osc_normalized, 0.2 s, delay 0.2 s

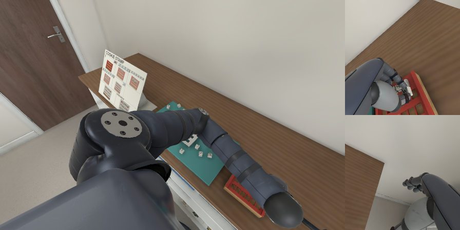R 486 -199 471, 0 0 -100, 100 0 0, 96, tips 15 -12 123, 21 106 124, 4 106 125, -13 107 122, -28 104 102. L 454 10 75, 4 1 -100, -96 -27 -4, 2, tips 15 -35 124, 16 -59 125, 7 -45 63, -10 -43 56, -21 -42 51. Base. Head 59 47. Camera 91 67 652, 35 58 -73, 85 -52 0

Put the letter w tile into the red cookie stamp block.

[0.000, 0.000, 0.000, 0.000, 0.000, 0.000, -1.00, 0.000, 0.000, 0.000, 0.000, 0.000, 0.000, 0.000, 0.000, 0.000, 0.000, 0.000, 0.000, 0.000, 0.000, 0.000, 0.002, -0.005, -0.016, -0.001, -0.001, -0.005, 1.00, 0.000, 0.000, 0.000, 0.000, 0.000, 0.000, 0.000, 0.000, 0.000, 0.000, 0.000, 0.000, 0.000, 0.000, 0.000, 0.000, 0.000, 0.000, 0.000, 0.000]
